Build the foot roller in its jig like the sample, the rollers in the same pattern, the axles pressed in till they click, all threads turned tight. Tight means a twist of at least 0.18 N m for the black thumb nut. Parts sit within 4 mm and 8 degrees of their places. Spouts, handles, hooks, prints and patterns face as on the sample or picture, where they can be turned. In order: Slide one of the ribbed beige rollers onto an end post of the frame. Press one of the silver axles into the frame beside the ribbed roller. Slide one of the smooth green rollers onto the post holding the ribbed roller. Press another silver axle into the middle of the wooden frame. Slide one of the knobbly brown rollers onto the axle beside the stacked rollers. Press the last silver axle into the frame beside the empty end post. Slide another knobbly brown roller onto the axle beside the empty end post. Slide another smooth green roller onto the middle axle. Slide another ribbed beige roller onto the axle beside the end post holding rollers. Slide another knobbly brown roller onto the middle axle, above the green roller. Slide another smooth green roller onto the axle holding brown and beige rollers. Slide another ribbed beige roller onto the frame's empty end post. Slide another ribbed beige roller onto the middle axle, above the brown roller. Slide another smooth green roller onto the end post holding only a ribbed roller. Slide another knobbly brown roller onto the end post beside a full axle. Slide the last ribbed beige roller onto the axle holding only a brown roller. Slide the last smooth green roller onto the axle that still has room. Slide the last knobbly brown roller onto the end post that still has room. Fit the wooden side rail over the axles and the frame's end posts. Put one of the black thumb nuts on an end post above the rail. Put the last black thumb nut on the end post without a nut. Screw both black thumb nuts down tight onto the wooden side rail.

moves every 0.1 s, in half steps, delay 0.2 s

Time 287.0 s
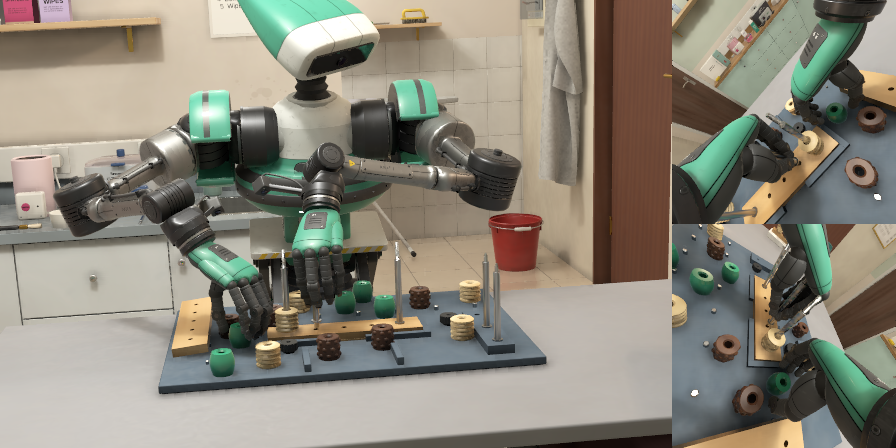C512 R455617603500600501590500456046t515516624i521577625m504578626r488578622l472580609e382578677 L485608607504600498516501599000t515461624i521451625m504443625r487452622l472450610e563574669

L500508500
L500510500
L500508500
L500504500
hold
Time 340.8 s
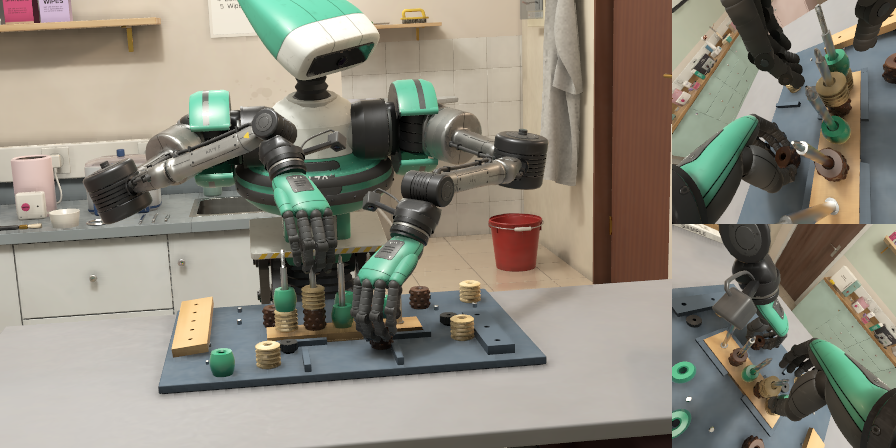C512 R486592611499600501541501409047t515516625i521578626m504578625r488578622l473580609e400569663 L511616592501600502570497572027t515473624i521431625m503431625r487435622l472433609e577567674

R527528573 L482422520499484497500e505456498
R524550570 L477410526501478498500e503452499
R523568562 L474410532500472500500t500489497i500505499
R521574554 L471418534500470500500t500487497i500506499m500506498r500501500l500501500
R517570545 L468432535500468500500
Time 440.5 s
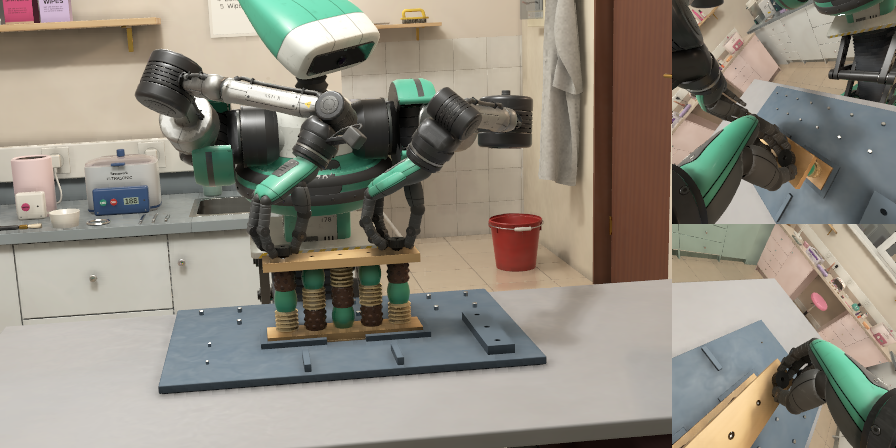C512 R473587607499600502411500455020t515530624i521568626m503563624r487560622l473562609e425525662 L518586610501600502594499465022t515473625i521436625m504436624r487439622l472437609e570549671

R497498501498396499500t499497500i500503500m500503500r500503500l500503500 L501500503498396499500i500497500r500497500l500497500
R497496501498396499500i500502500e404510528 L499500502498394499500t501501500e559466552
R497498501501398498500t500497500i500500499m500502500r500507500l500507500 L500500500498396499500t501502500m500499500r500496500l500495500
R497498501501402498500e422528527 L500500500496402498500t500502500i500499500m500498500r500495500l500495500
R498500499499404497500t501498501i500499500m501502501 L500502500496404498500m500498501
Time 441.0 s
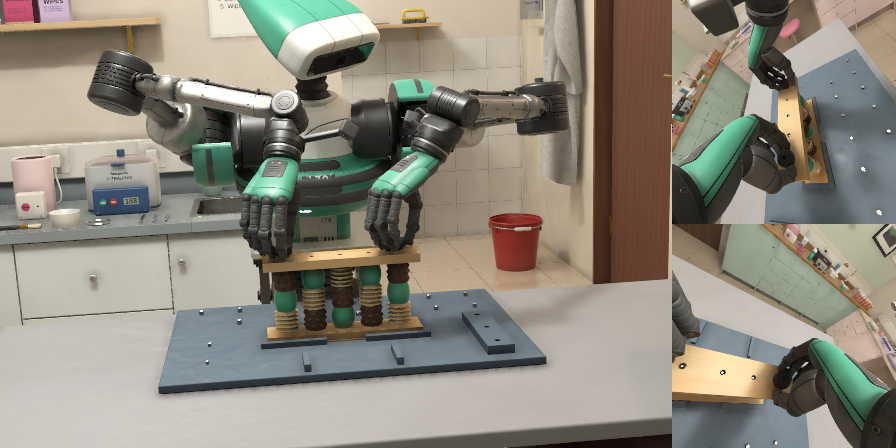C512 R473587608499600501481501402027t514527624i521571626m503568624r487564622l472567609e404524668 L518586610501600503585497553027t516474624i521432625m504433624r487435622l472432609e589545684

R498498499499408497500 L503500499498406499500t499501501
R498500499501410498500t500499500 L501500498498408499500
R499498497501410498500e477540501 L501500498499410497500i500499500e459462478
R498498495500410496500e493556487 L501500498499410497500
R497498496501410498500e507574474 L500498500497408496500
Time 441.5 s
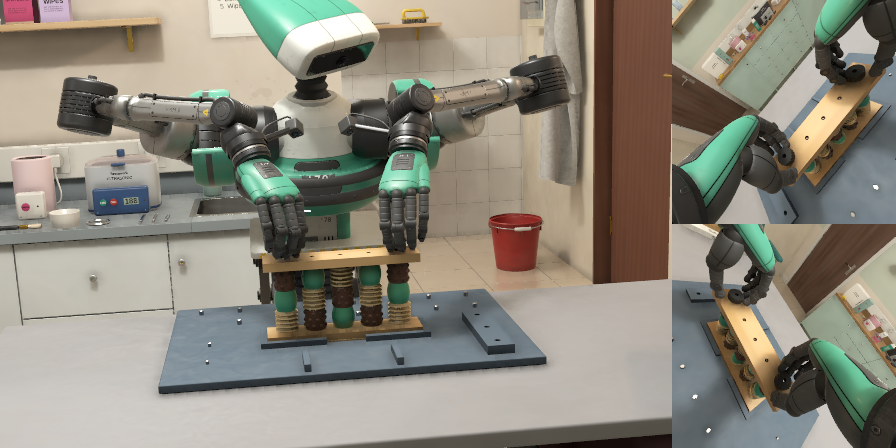C512 R473587608498600501564502423030t515524624i521569625m504570625r487570622l472572609e387534673 L518586610500600502514498599031t515477625i521431625m504430625r487430622l472428609e589535687

R496502498501404498500 L500498500497400496500
R498502499501394498500 L503502499499394497500e413484456
R501496498501390498500 L501500498499392497500
R503498499501394498500 L502500501499394497500e407498462
R503500499501412498500 L501500503499412497500e417494474
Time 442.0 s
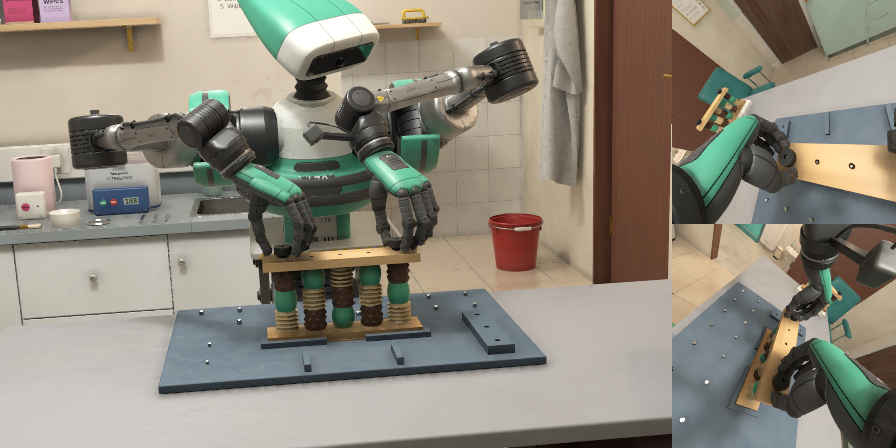C512 R473587607500600501600500504030t515524624i521569625m504570625r487570622l472572609e392548666 L519586610500600501430499571031t515477625i521430625m504430625r487430622l472428609e572528678

R502500501500434500500 L498498504501434498500e433492485
R501500503499464502500e542490489 L498498504501464498500
R500498500499488502500 L499498502501488498500
hold
hold
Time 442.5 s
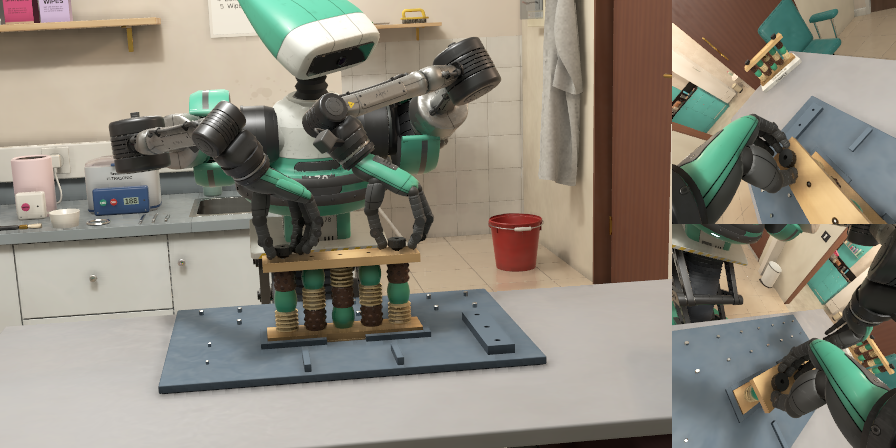C512 R473587607501600502580499560030t515524624i521569625m504570625r487570622l472572609e412550658 L519586610501600501402501518031t515477625i521430625m504430625r487430622l472428609e554526672

hold
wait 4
R500500500500502500500t500504500i500495500m500495500r500495500l500495500 L500498500500502500500t500494500i500504501m500505500r500505500l500505500
R500500500500504500500 L500498500500504500500
R500500500500510500500t500504500i500495500m500495500r500495500l500495500 L500498500500510500500t500494500i500505500m500505500r500505500l500505500
R501498503500520500500t500499500i500499500m500498500r500495500l500495500 L500500500500520500500t500497499i500502499m501500500r500506500l500506500
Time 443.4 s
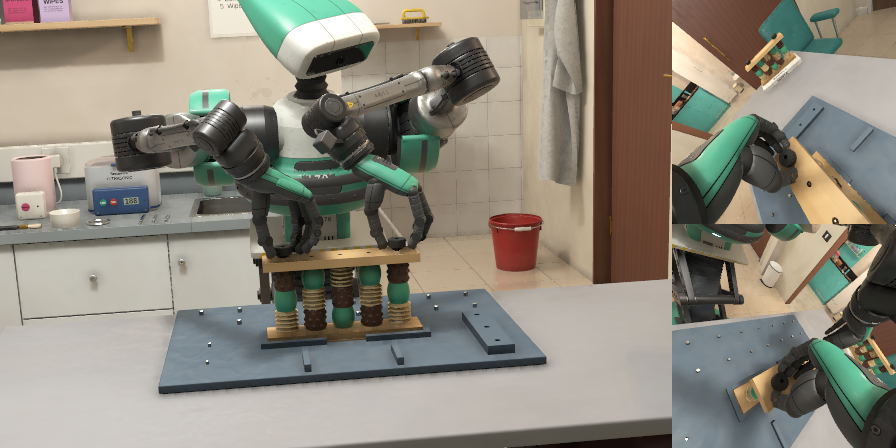C512 R473587607500600502580499560028t515525624i521568625m504569625r487569622l472571609e412549658 L518586610501600502402501518029t515475625i521431625m504432625r487431622l472429609e553526671

R501498503500542500500t501505499i500496499m500499499r500495500l500495500 L502500501500542500500t501491497i500504498m500501499
R499500502499566502500t501509498i500495498m500499499l500496500e427496527 L502500501502564501500t501483495i500508498m500503499
R499500502499586502500t501510497i500495498m500499499 L501498503504586502500t501478493i499510497m500504498
R499498502500600500500t502510497i499494498m500499499e417480546 L504498502503600504500e588496540
R501498503500604500500t503511497i499492498m500498499 L504498502501602503500i499511497m500505498r500501500l500501500
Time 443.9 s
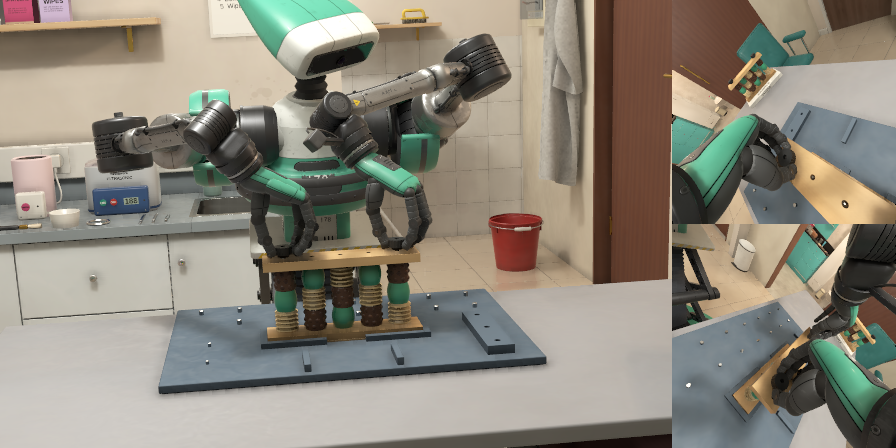C512 R473587607499600501595500532020t514529624i521564625m504564625r487561622l472563609e402549661 L518586610501600502412500548020t516471624i521436625m504436625r487439622l472437609e560525674

R503498504500600500500t504513496i499490497m500497499 L504498502501600503500
R504498502498596499500t504515496i499489497 L504498502501598503500i500512497e575528538
R504498502497596501500t504516495i499488497m500497499 L502498501501596503500t499481494
R503498504499596502500t505518495i499488497m500496499r500499500e509450509 L502498501502596501500
R504500502499594502500i499487496r500498500l500498500 L502498501504596502500
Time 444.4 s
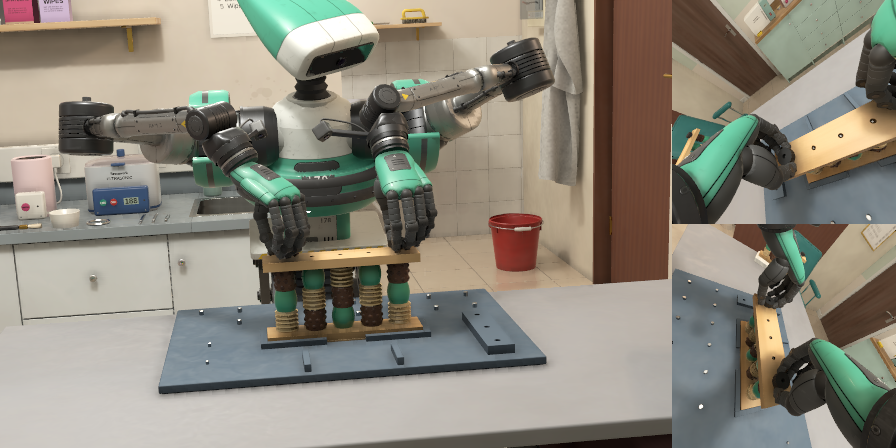C512 R473587607500600502583501444018t513530623i521564625m504563624r487560622l472562609e386542671 L518586610501600502486498599018t517469624i521435625m504437624r487440622l472439609e582528684

R502500501499594502500m500495499 L500498500503594504500
R502500501501594503500e559458479 L500498500502594505500
R502500501501596503500 L500498500503596504500e494556477
R502500501500602504500 L500498500501600503500
R502500501500606504500 L498496499501606503500
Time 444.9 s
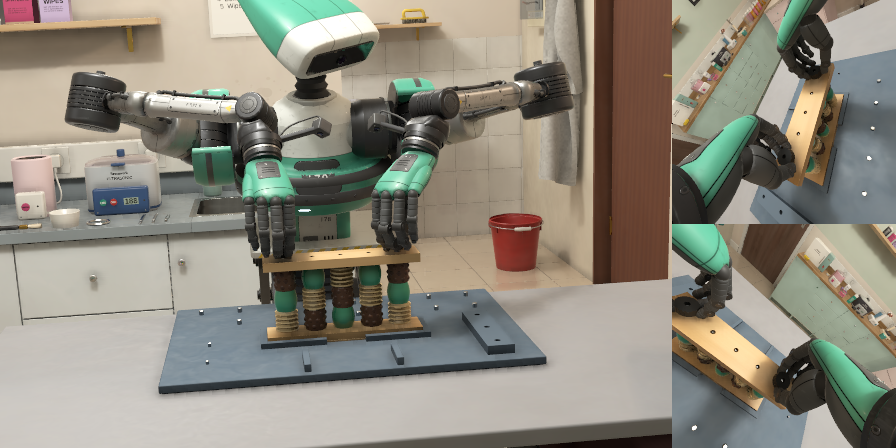C512 R473587607500600502509501400017t513531623i520564625m504562625r487558622l472560609e393530670 L518587610502600502567497574018t515469624i522436625m503436625r487440622l472439609e591539687

R502500501501608503500e603492469 L497496501501608503500t500482494i499510497
R502500501501606503500 L497496501502606501500
R501500503503590504500e588500483 L497496501502592501500t500483494e415502450
R501500503503570504500e571494495 L497496501502570501500
R503500504501540503500 L496496503501540498500
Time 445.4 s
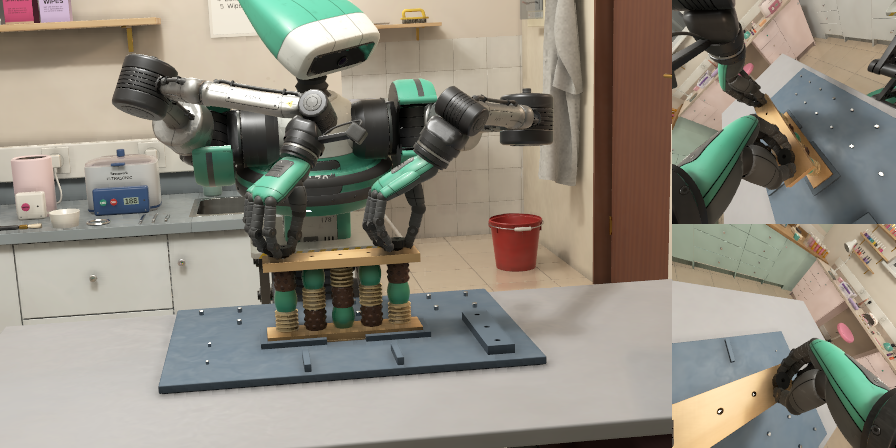C512 R473587607500600501423501437017t513531624i520565625m504562625r487558622l472560609e417527663 L519587610501600502599499486018t515469624i521436625m503436625r487440622l472439609e578550675

Lt500482494
R501500503500502500500
Lt500480493
Rt504514496i500488497m501496498 Lt500484495i499508498m501503499
R501500503502494501500t501505499i500495499m500499499 L497496501498496499500t500494498i500503499m500501499
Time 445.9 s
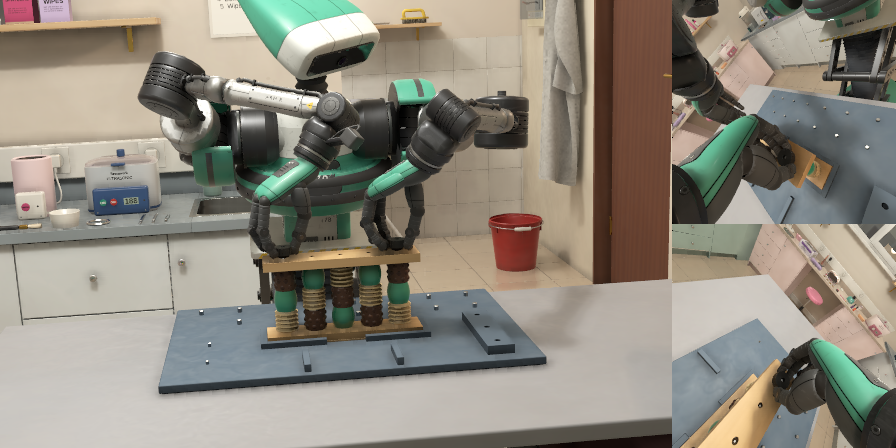C512 R473587607499600501406500466017t514531624i520565625m504562625r487558622l472560609e427526662 L519587610501600502589500454018t515470624i521437625m503437624r487440622l472439609e568549670

R501500503502486501500t500499500i500501500m500501500 L497496501498486499500t500501500i500499500m500499500
R501500503500460500500r500502500l500502500 L497496501499460497500t500501500r500498500l500498500
R499500502501432498500t500498500i500501500m500502500r500503500l500503500e445484514 L499496502499432497500t500501500i500498500m500498500r500497500l500497500
R500498500501410498500t500498500i500501500m500503500r500503500l500503500 L501498503497410496500t500501500i500498500m500497500r500497500l500497500e584488551
R499498502501398498500t500495500i500503499m500506500r500505500l500505500 L501500503497396496500t501504500i500495500m500495500r500494500l500494500
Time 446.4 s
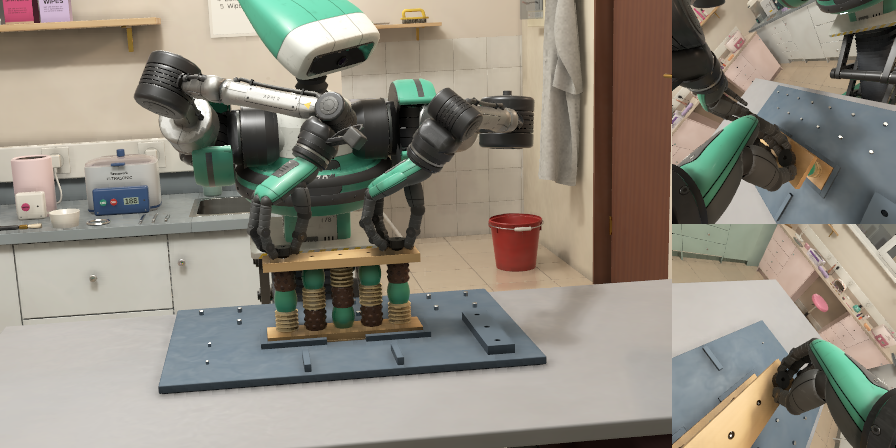C512 R473587607499600501412500452020t514530624i521568626m504563625r487559622l472561609e423525663 L518587610501600502595500467022t515473625i521436625m504436624r487440622l472438609e572549672

R499498502499396497500t500495500m500506500r500509500l500510500e404508528 L499500502498394499500r500492500l500492500
R497498501499396497500i500501500m500503500r500508500 L499500502497396501500t500502500m500497501
R498498499499400497500e417526528 L500500500496400498500e528456537
R498498499499404497500 L500500500496404498500
R498498499499408497500 L500500500498406499500
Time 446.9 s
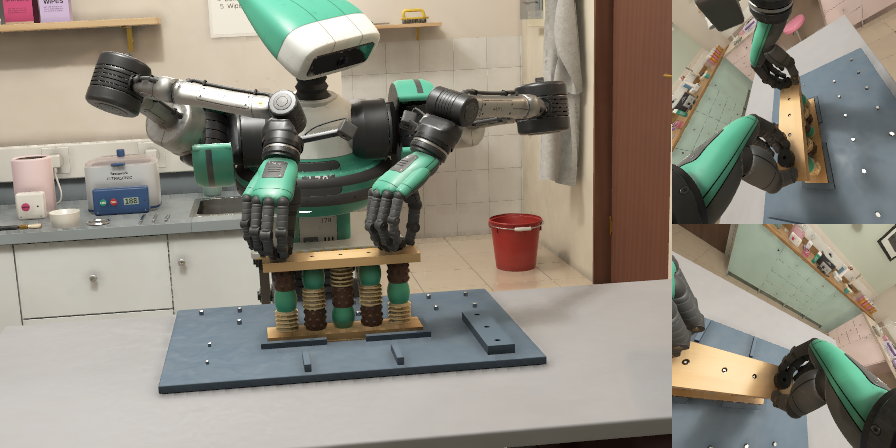C512 R473587608499600502485502401031t515524624i521570625m504570625r487569622l472571610e400526669 L518586610502600503583497556031t515477625i521431625m504431625r487431622l472429609e590544685

R496500498501410498500 L503502499498408499500e478458495
R497500496501410498500 L501500498496408498500
R497500496499410497500 L501500498497408496500
R499498497499410497500e501566480 L501498498499408497500
R499498497501406498500 L503498499499404497500
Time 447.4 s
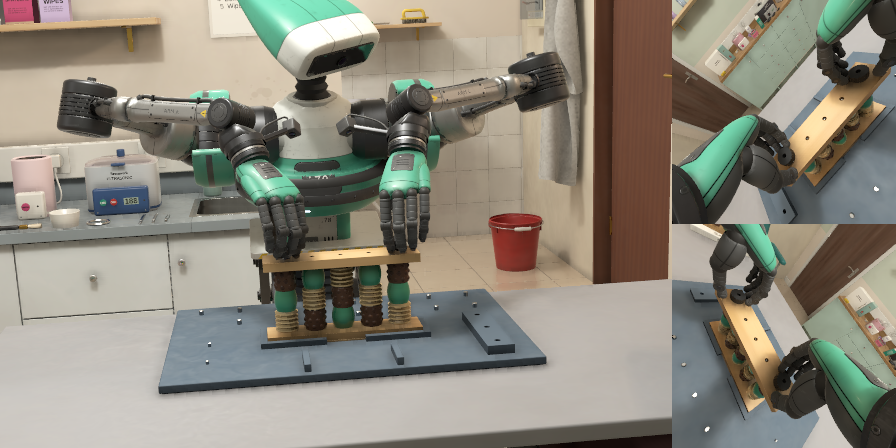C512 R473587608499600501567502426031t515524624i521570625m504570625r487570622l472573609e387536673 L518587610500600502510498599032t515477625i521430625m504430625r487430622l472428609e587533686

R498502499503398499500 L503500499499396497500e413474458
R501500498501392498500 L500502500499392497500
R501500498499392497500 L500498500499392497500
R501500498498406499500 L501500503500406496500e415502468
R502500501500426500500 L500500504502426496500e426494481
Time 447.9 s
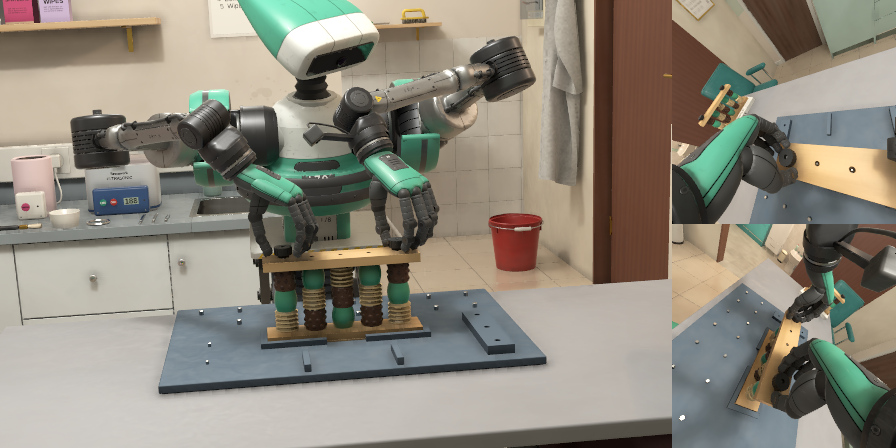C512 R473587607500600501600500508031t515523624i521570625m504570625r487570622l472573609e395549664 L518586610500600501427499568032t515477625i521430625m504430625r487430622l472428609e568527676

R501496503500454500500e554488483 L498498504501454498500
R501500503501482503500
R500496500 Lt500499500
R500500500499500502500 L502498501500500500500
hold
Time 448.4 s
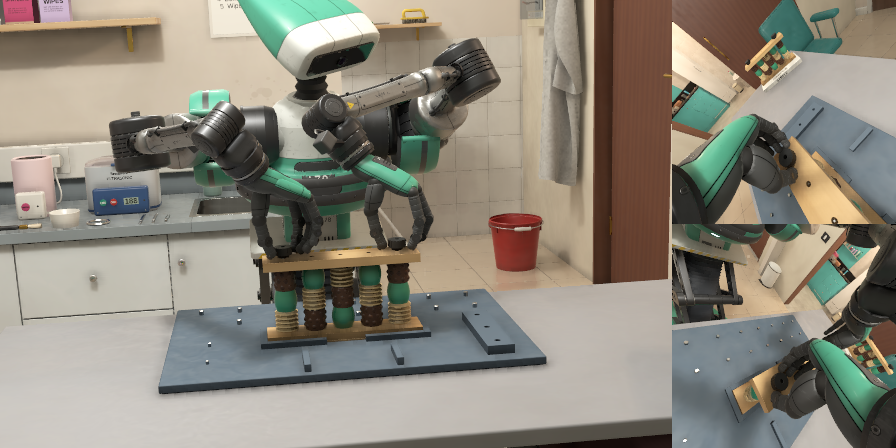C512 R474587607501600502580498560031t515523624i521570625m504570625r487570622l472573609e412549658 L518586610501600501402501518032t515477625i521430625m504430625r487430622l472428609e553527671

Ri500498500r500499500l500499500 Lt500498500i500501500m500501500r500501500l500502500
R500500500500502500500t500504501i500495500m500496501r500495500l500495500 Lt500494500i500505500m500505500r500505500l500505500
R500500500500504500500i500495500 L500500500500504500500r500505500l500505500
R499500502500508500500t500504500i500494500m500495500r500495500l500494500 L500500500500510500500t500499500i500505500m500505500r500505500l500505500
R499498502500514500500t500506500m500495500r500496500 L500500500500514500500t500497499i500501500m501500500r500505500l500505500
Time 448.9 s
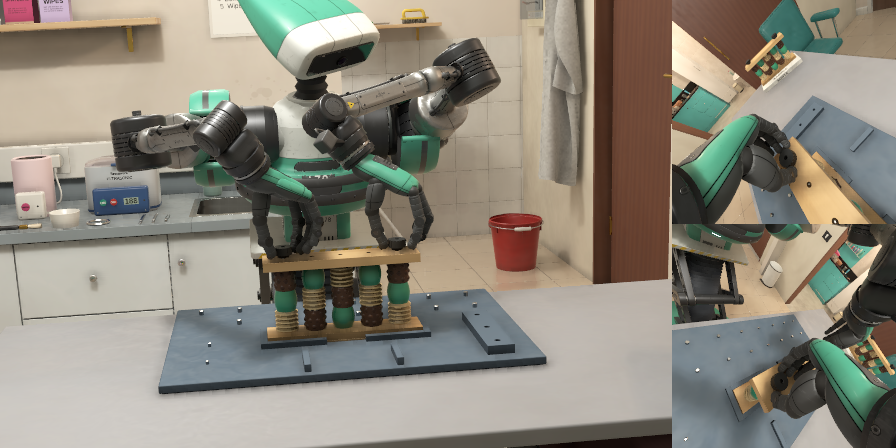C512 R474587607500600502580499560029t515524624i521568626m504569625r487569622l472571609e412549658 L519586610501600501402501518027t515474625i521432625m504432625r487432622l472430609e553527671

R500498500500534500500t501507498i500496499m500498499r500495500l501494500 L502500501502534501500t501491497i499503499m501501499
R500500500499558502500t502514496i500493497m501498498 L502500501502558501500t501483495i499507498m500502499e544484519
R499500502499582502500t503521493i499489496m501497498 L502498501502580501500t501478493i499510496m500504498
R498498504500598500500t503516495i499490497m500498499e413484544 L502498501502598501500e582492537
R501498503500602500500t505517494i499487496m500497499 L504498502501604503500i500512497m500503499r500501500l500501500
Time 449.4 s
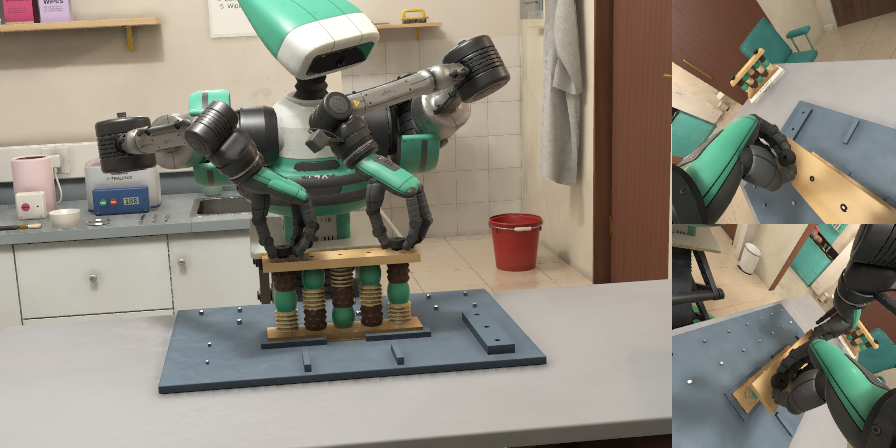C512 R473588607500600501593500537019t514529624i521564626m504563624r487561622l473562610e404549660 L518587610501600502410500544021t516471624i521436625m504436625r487439622l472437609e559525674

R503498504500600500500 L504498502501602503500i500512497
R503498504500598500500t506518495i499485496m500496499r500498500l500499500e464458533 L503498499501598503500r500501500e578520541
R504498502499596502500t506518494 L502498501504596502500
R504500502499594502500 L502498501504596502500
R504500502499594502500 L500498500503596504500
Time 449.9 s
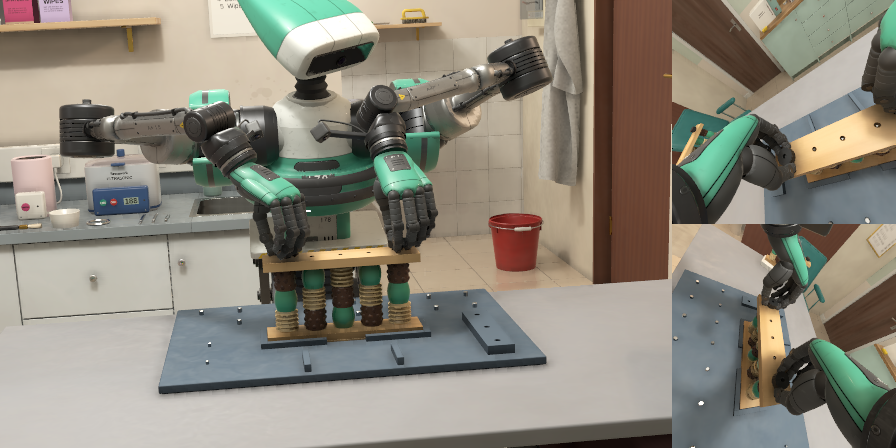C512 R473587607500600502585501448017t512531623i521564625m504562624r487560622l473561609e386543671 L518587610501600502480498598018t515470624i521435625m504438624r487440622l472438609e581527684

R502500501499596502500e534456491 L500498500500594504500
R502500501499596502500 L500498500500594504500
R502500501500594504500t507518494i500487495 L498496499501594503500e501566480
R503500499500598504500 L498496499502598501500
R503500499500604504500e597474468 L498496499504604502500
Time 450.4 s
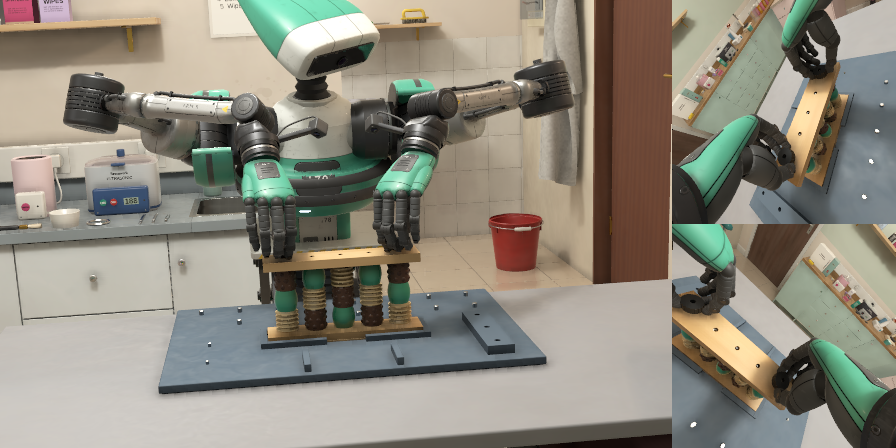C512 R473587607501600501514501401017t513531624i521564626m504561624r487558622l473560609e392532671 L519587610501600502564498577018t515469624i521435625m504437624r487440622l472438609e591539688

R502500501501608503500 L497496501504608502500
R503500499501610503500e604498471 L497496501501610503500
R503500499501596503500 L497496501502598501500
R502500501503576504500t507519494i499486496e580494490 L496498503503578499500e420494460
R501500503501548503500 L496496503501550498500
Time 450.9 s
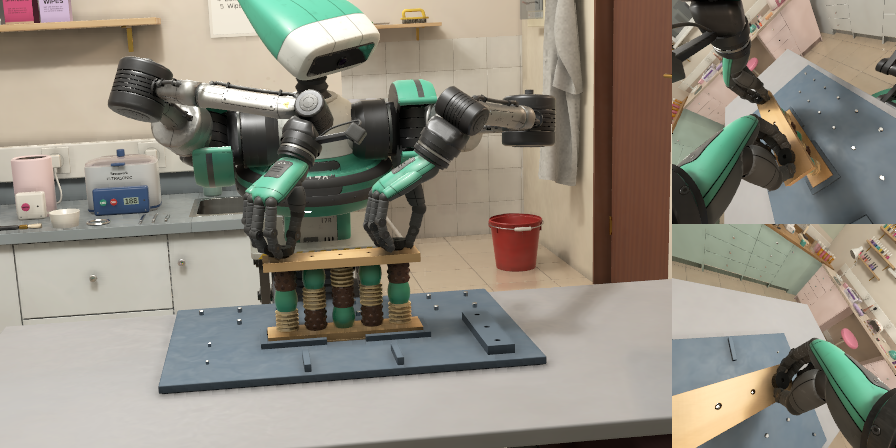C512 R473587607500600501426501433017t513531624i521564625m504561624r487558622l473560609e416527663 L519587610501600501600499492018t515470624i521435625m504437624r487440622l472438609e579550676

R502498501501520503500
R502500501502506501500
hold
Rt506517495 L498496504501500498500t501482494
R501500498500496500500t503508498i499493498m500498499 L496496503501498498500t500491498i500506499m500501500
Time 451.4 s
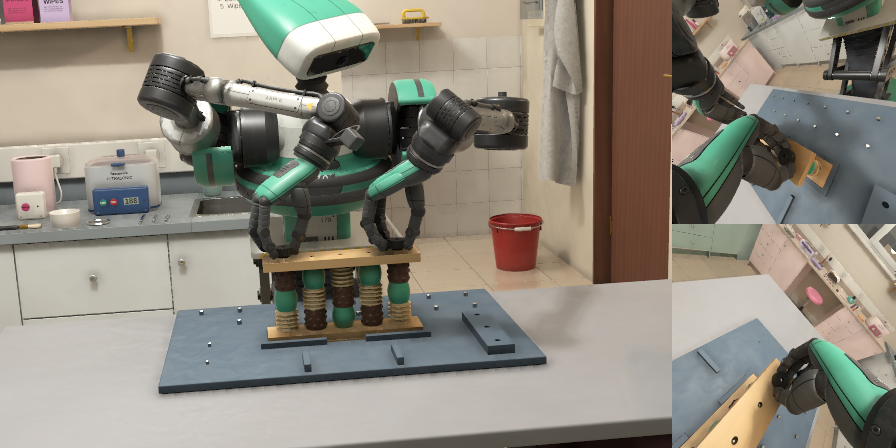C512 R473587607499600501406500466017t514531623i521565626m504562624r487558622l473560609e426527662 L519587610501600502589500455018t515470624i521435625m504438624r487440622l472438609e568550670

R501500498500490500500t499500500i500501500m500501500 L497496501499492497500t500501500i500499500m500499500
R500500500502468501500t500499500r500501500l500501500 L497496501499468497500r500499500l500499500
R500500500502438501500t500499500i500501500m500502500r500502500l500502500e452484513 L499498502499440497500t500500499i500498500m500498500r500498500l500498500e563494531
R500498500501416498500t501499500i500502500m500502500r500503500l500503500 L501500503499416497500t500501499i500497500m500497500r500497500l500497500
R499498502501402498500t500498500i500503500m500503500r500504500l500504500e413492524 L501498503499400497500t501502500i500496500m500496500r500496500l500496500
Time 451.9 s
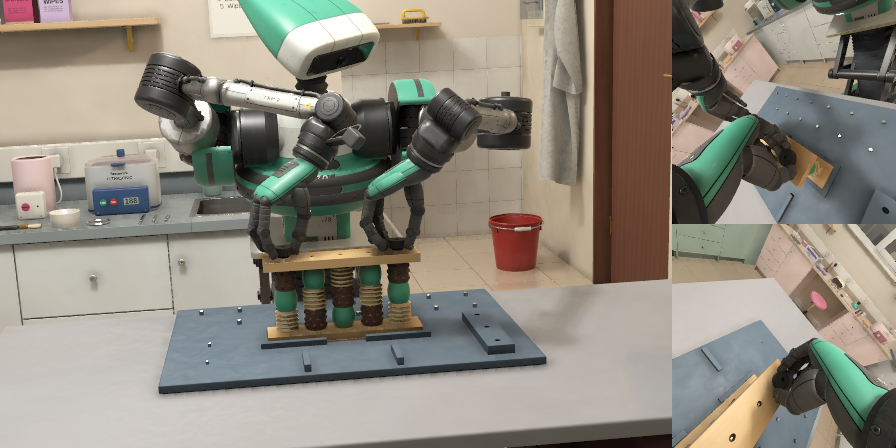C512 R473588607499600501410500456020t513529624i521567626m504563624r487558622l473561609e424526662 L518587610501600502593500465022t515472625i521435626m504437624r487440622l472438609e571550671

R499498502499396497500t500495500i500504500m500506501r500509500l500509500 L499500502499394497500t501504500m500496500r500491500l500492500
R497498501499396497500t501495500r500509500l500509500e404514531 L499500502496394498500m500497501r500493500e554466551
R497500501501398498500t501497500i500500499 L499500502496398498500t500502500m500498501
R498498499500402500500 L501500503496404498500
R498498499499406497500i500499500e439538522 L502500501498406499500m500499500
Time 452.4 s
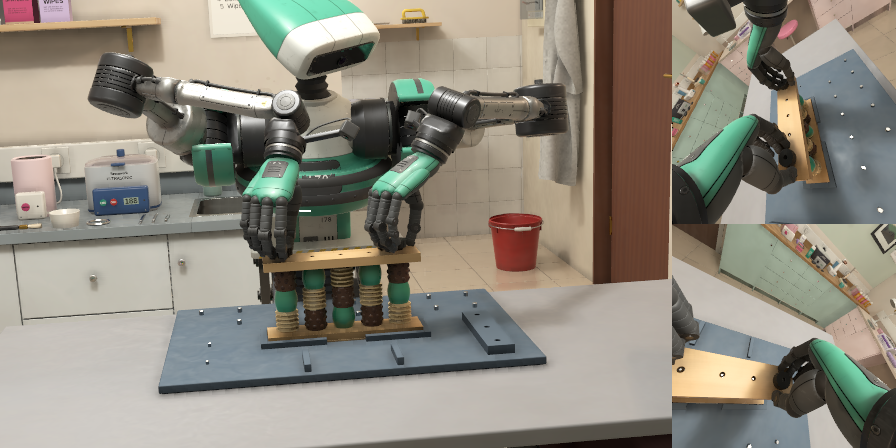C512 R473587607499600501479501402030t514525624i521571626m504569625r487568622l473570610e401525668 L519587610502600502586497551030t515476624i521430626m504432625r487431622l472429609e589545684

R498500499499408497500 L501500498498404499500
R496500498501408498500 L501500498498404499500e467460485
R497500496501408498500 L500500500496408498500
R500498496502408496500e500566479 L501500498497408496500e444464468
R499500497501406498500e519572469 L501500498499404497500
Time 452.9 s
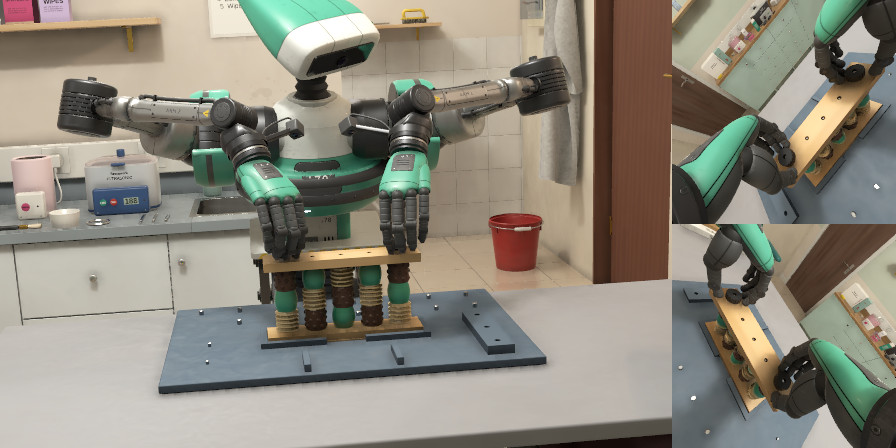C512 R473587608498600501564502423031t515523624i521570626m504570625r487570622l473572609e387536673 L519587610500600502514498599032t515477624i521430626m504430625r487430622l472428609e588534686

R498502499501400498500 L501498498499398497500
R501500498501394498500 L500500500499394497500
R501500498501390498500 L499502502499390497500e404498458
R503500499500400500500e592504458 L499500502501402498500e409490467
R502500501500422500500 L499500502501422498500e423492479
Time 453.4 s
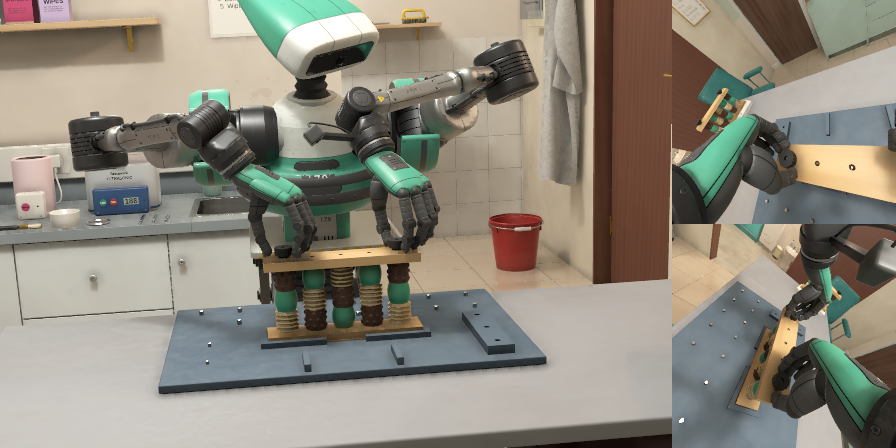C512 R473587607500600501600500503031t515524624i521570626m504570625r487570622l473572609e395550664 L519586610500600501430500571032t515477624i521430626m504430625r487430622l472428609e570528676

R502494501500450500500 L500498504501448498500
R501498503499478502500 L500500504501476498500
R499500502499494502500
hold
hold
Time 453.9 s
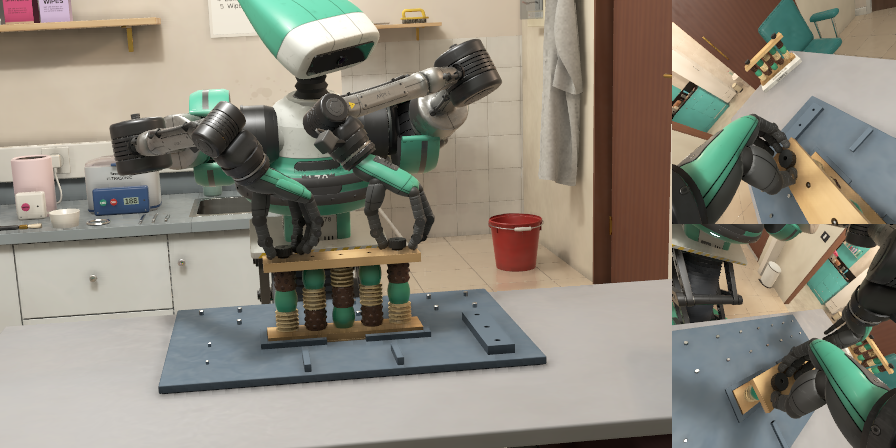C512 R474587607501600502580498560031t515524624i521570626m504570625r487570622l473572609e412550658 L519586610501600501402501517031t515477624i521430626m504430625r487430622l472428609e554527671

hold
R500498500500502500500t500502500i500497500m500497500r500497500l500498500 L499498502500502500500t500498500i500503500m500502500r500503500l500503500
R500498500500506500500t500504500i500494500m500495500r500495500l500496500 L499498502500506500500t500496500i500505500m500505500r500505500l500505500
R500500500500510500500m500495500r500495500l500495500 L500500500500512500500i500506500r500505500l500505500
R500500500500520500500t500503501i500495500m500495500r500495500l500495500e476494507 L500500500500520500500t500496500i500505500m500505500r500505500l501505500
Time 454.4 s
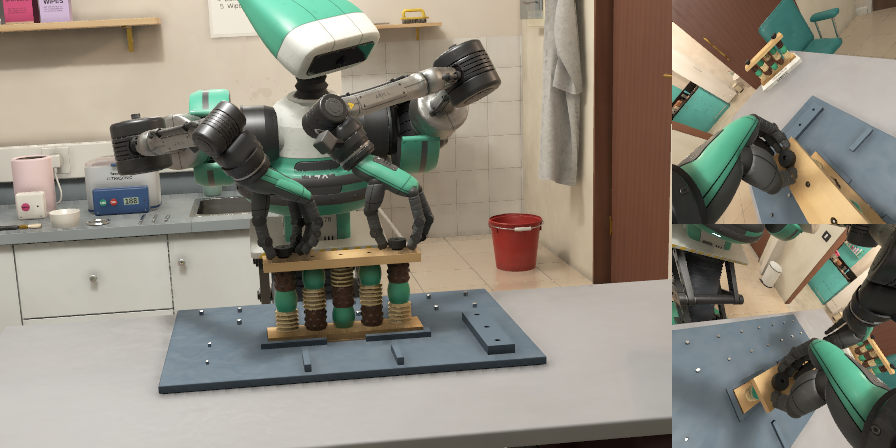C512 R473587607500600502580499560029t515525624i521568626m504568625r487569622l473571609e412550658 L519586610501600501402501519029t515476624i521432626m504431625r487431622l472430609e554527671

R500500500499542502500t500503501i500499500l500496500 L501500503502540501500t500499500i500501500m501500500r500505500l501505500
R499498502499564502500t500504500 L501498503502564501500t501493498i500504498m500500499e551484523
R499500502500586500500t501504499i500495499r500495500l500495500 L500498500502586501500t501485496i499508497m500502499l500502500
R499500502500600500500t502511497i499490498m501498499r500495500l500494500e414484547 L500498500502600501500t501481494i499511496m500504498
R501498503500604500500t503518494i499487496m501495498 L501498503501602503500m500503499
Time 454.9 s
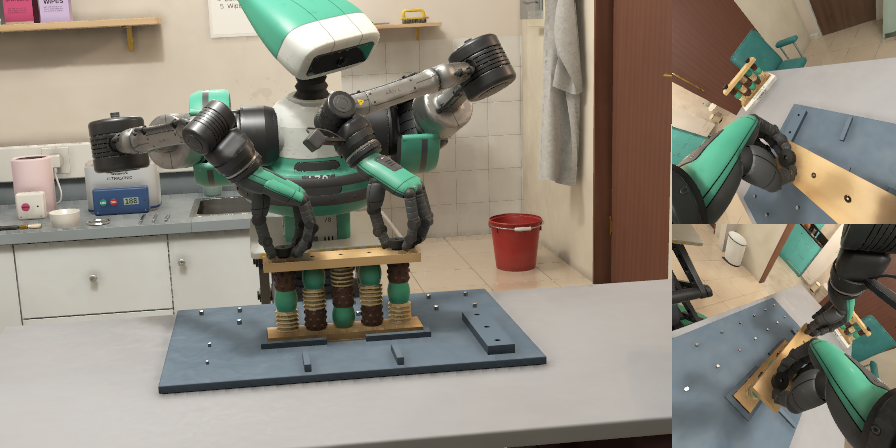C512 R473588607499600501597500524020t514529625i521565626m504563625r487563622l473565610e402550661 L518587610501600502417500555021t516472624i521436625m504436624r487439622l473437609e561525674

R501498503500600500500t503517495 L501498503503600504500t501481494i500512496m500504499r500502500l500502500e584516542
R501498503497598501500i499487496m500494498r500498500l500498500e470454531 L502498501503598504500i500513496
R501498503497596501500t504516495m500495498r500498500 L500498500503594504500i500514496r500502500
R501498503500594500500t504515496i499489497m500496499 L500498500501594503500
R502500501499594502500t504514496i499490497 L500498500501594503500
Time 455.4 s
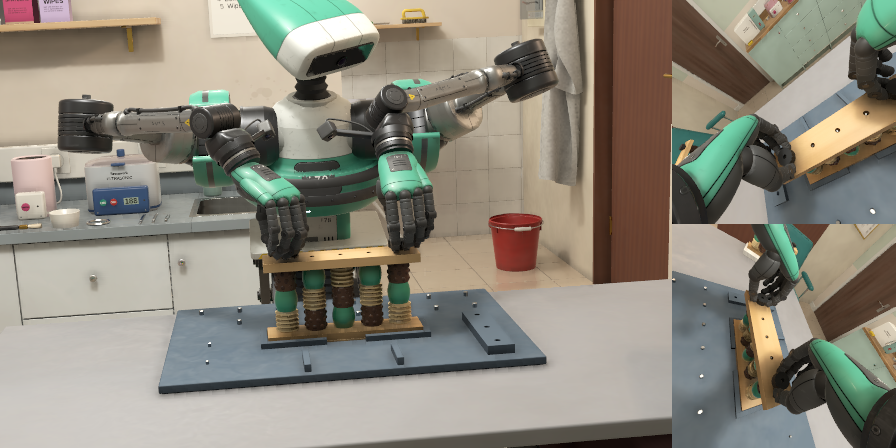C512 R473588607499600501577501436017t513530624i521564626m504561625r487557622l472559610e386542671 L518587610501600502495498600018t515470623i521436625m504438624r487441622l473439609e582528684

R502500501499594502500t504511497i500491497m500497499e542456486 L500498500503594504500e520538509
R502498501499596502500t504510498i500492498 L499498502503594504500
R502500501501596503500t504509498m500498499 L499498502501596503500e494554477
R502500501500600504500e588472467 L500498500502600501500
R503500499500606504500t504508498i499493498 L500496500502606501500
